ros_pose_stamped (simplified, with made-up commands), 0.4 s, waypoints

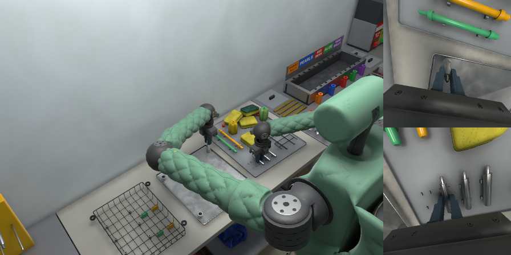R 609 -253 821, 0 0 -100, -4 -100 0, 15. L 847 -98 885, 0 -1 -100, -100 -1 0, 15. Base. Camera -216 740 2171, 62 -43 -66, -61 -79 -6
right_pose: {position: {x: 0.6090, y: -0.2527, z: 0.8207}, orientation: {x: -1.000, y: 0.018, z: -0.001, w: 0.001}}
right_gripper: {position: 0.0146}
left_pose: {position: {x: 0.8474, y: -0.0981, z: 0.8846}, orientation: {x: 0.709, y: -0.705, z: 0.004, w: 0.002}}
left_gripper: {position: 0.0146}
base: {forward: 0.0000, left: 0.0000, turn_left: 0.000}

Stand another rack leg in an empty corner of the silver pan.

right_pose: {position: {x: 0.6134, y: -0.2534, z: 0.8656}, orientation: {x: -0.993, y: 0.017, z: -0.115, w: -0.001}}
right_gripper: {position: 0.0000}
left_pose: {position: {x: 0.8474, y: -0.0980, z: 0.8711}, orientation: {x: 0.709, y: -0.705, z: 0.004, w: 0.002}}
left_gripper: {position: 0.0000}
